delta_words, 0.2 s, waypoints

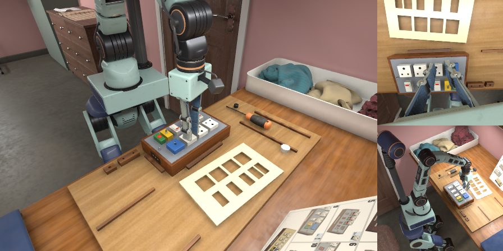R 2 367 454, 0 100 0, -56 0 -83, 25. Base. Camera 1278, -1 61 79, 100 1 0

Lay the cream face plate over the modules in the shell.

R right 15 near 8 ccw 20 B500500500
